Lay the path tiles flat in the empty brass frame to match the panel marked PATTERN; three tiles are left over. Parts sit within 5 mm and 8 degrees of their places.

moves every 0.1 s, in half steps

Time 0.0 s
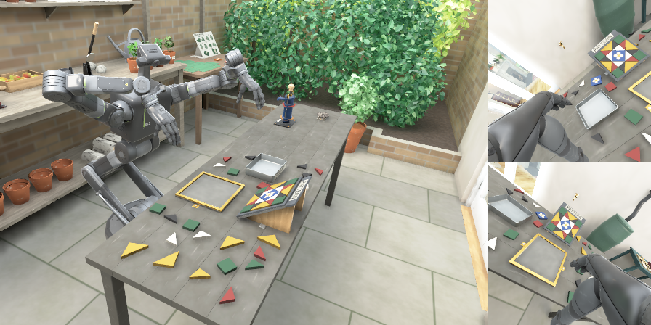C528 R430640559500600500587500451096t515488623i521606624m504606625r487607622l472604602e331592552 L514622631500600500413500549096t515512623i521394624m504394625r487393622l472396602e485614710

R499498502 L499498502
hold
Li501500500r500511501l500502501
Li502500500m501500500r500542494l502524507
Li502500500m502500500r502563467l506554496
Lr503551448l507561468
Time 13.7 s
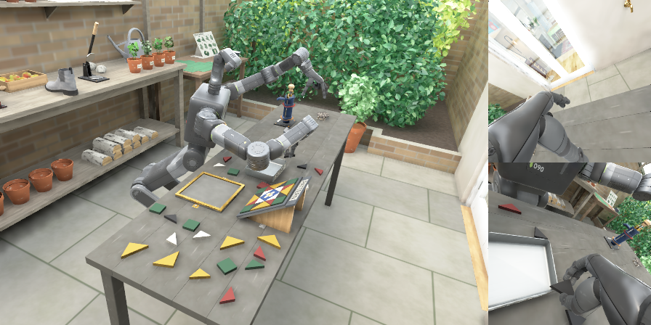C528 R567680622500600499464501593021t515527624i524564626m506563625r490541558l479540553e525651553 L604622689500600500400500509096t515512623i523394624m506394625r490460566l478461560e545614750

R403496594503546499500
R401498594503546499500
R401498594502544501500r499502499
R402498593502544501500
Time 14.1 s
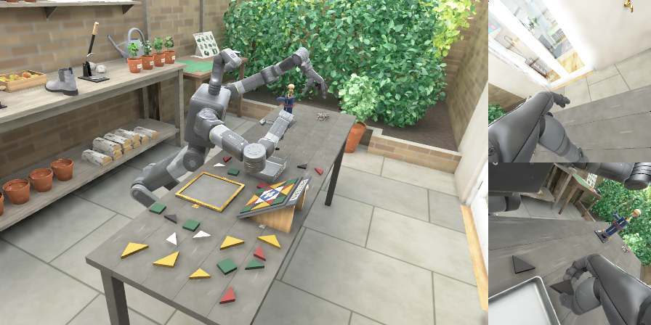C528 R549680639500600499493501600021t515527624i524564626m506563625r490542556l478541551e521652549 L604622689500600500400500509096t515512623i523394624m506394625r490460566l478461560e545614750

R411498587502542501500
R419498578503538499500
R440504558503528499500
R458510539502520501500
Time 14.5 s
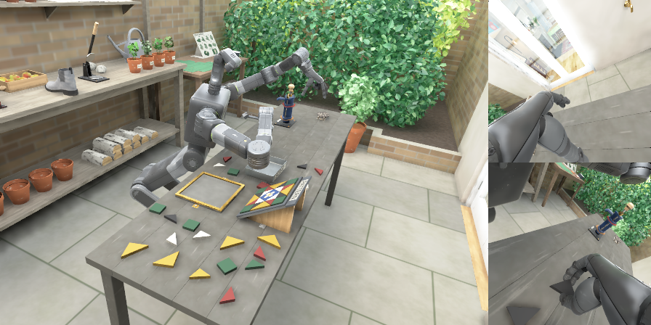C528 R535680652501600500515500599021t515527624i524564626m506563625r490543556l478541551e525650553 L604622689500600500400500509096t515512623i523394624m506394625r490460566l478461560e545614750

R479510520
R490504508
hold
hold
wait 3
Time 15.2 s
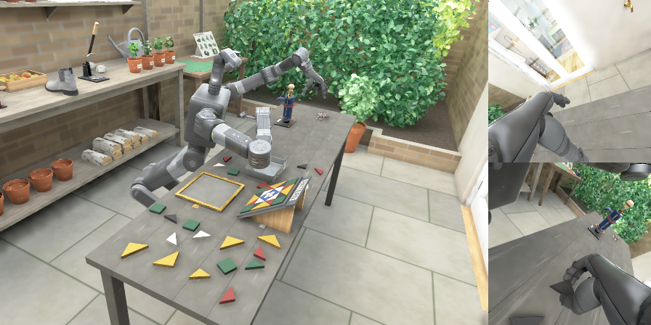C528 R533682654500600500518500598021t515527624i524564626m506563625r490543556l478541551e527650554 L604622689500600500400500509096t515512623i523394624m506394625r490460566l478461560e545614750

R498500499
hold
R498500499
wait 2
B500500499
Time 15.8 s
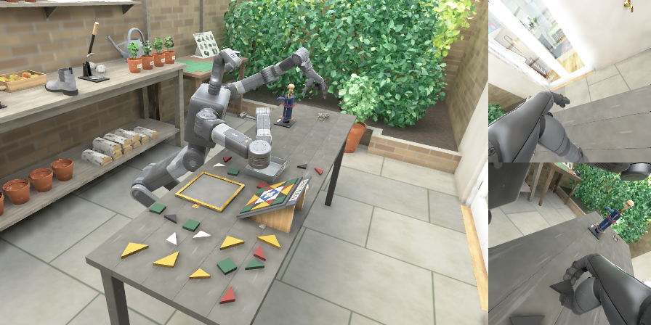C528 R533682654500600500518500598021t515527624i524564626m506563625r490543556l478541551e527650554 L604622689500600500400500509096t515512623i523394624m506394625r490460566l478461560e545614750

B500498493
B500496484
B500494473
B499492464
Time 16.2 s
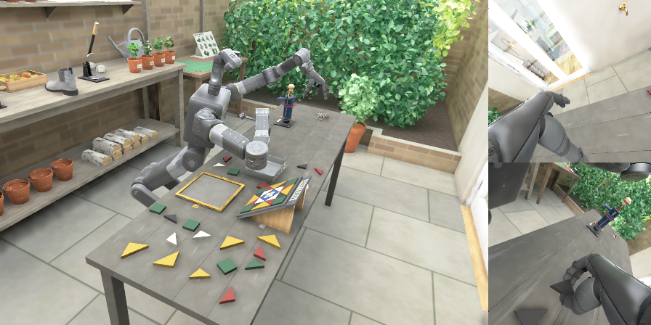C528 R533682650500600500522500598021t515527624i524564626m506563625r490543556l478541551e522650550 L605622682500600500401500513096t515512623i523394624m506394625r490460566l478461560e548614745

Rt502515496m500493498 B499490454
B499488446
B499487438
B499486433
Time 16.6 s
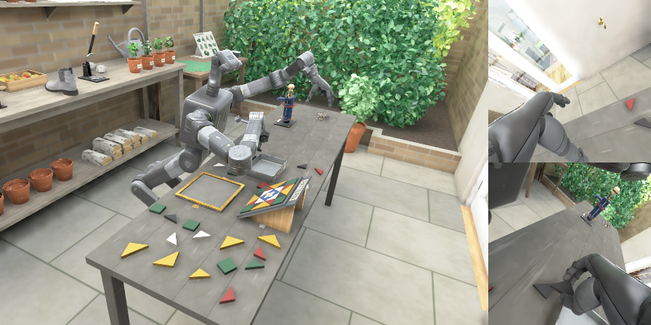C528 R529682634500600500536500593021t516527624i524564626m506563626r490543556l478541551e503650537 L605622655500600500404500528096t515512623i523394624m506394625r490460566l478461560e558614725

B498484426
B498483422
B498482418
B498482417
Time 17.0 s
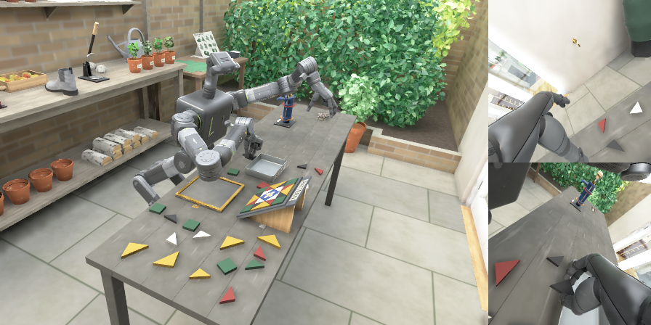C528 R519682611500600500556500583021t516527624i524564626m506563626r490543556l478541551e473650523 L598622615500600500413500548096t515512623i523394624m506394625r490460566l478461560e568614695

B498481415
B498482415
B498482415
B498482418
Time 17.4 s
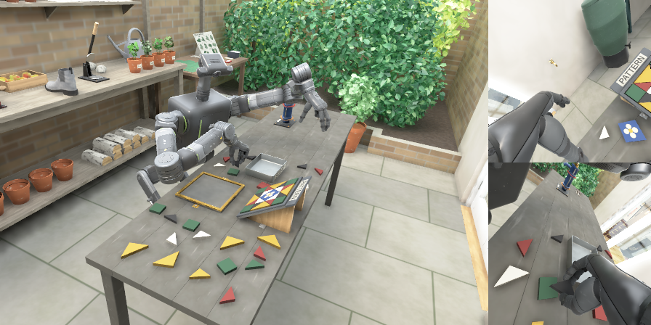C528 R502682590500600500574500567021t516527624i524564626m506563626r490543556l478541551e436650515 L580622574500600500427500568096t515512623i523394624m506394625r490460566l478461560e570614659

B499483421
B499484428
B499485433
B499487439
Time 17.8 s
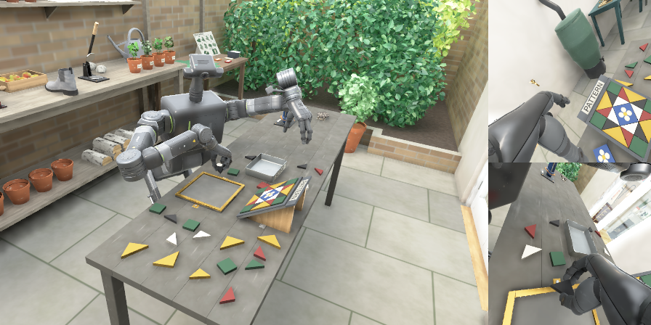C528 R484682575500600500587500550021t516527624i524564626m506563626r490543556l478541551e403650516 L557622543500600500443500582096t515512623i523394624m506394625r490460566l478461560e565614628

B499489447
B499490456
B499492465
B499494474
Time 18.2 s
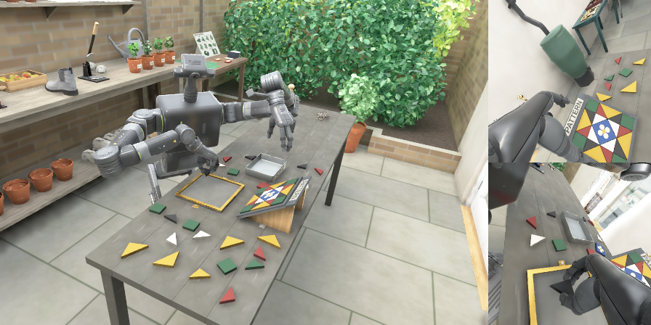C528 R471682568500600500593500538021t516527624i524564626m506563626r490543556l478541551e383650520 L538622527500600500455500589096t515512623i523394624m506394625r490460566l478461560e558614609

B500497484
hold
hold
hold
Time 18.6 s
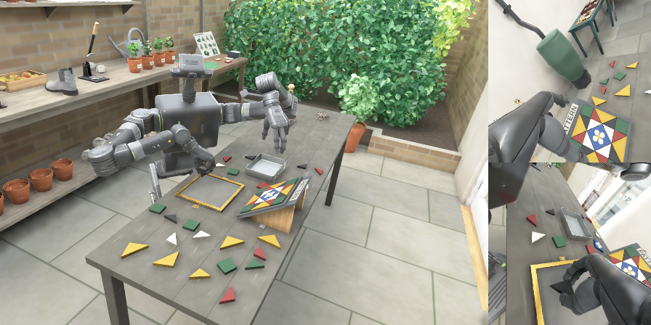C528 R468682567500600500594500535021t516527624i524564626m506563626r490543556l478541551e379650522 L535622523500600500457500590096t515512623i523394624m506394625r490460566l478461560e556614606

hold
hold
hold
hold
